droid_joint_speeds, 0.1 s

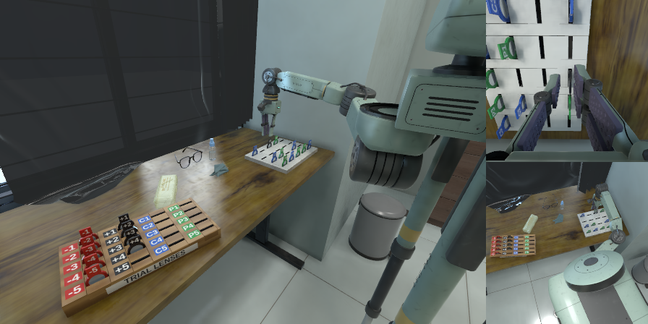R joints 77 98 -84 72 -84 98 -88, 693 -396 107, 0 1 -100, 99 -10 -1, 18. Torso joints 580. Base. Camera 237 523 451, 49 -75 -44, -83 -55 2

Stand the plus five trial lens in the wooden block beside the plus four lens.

[-0.02, -0.06, -0.05, -0.16, -0.06, -0.06, -0.15, 0.85, 0.000, 0.000, 0.000, 0.00]
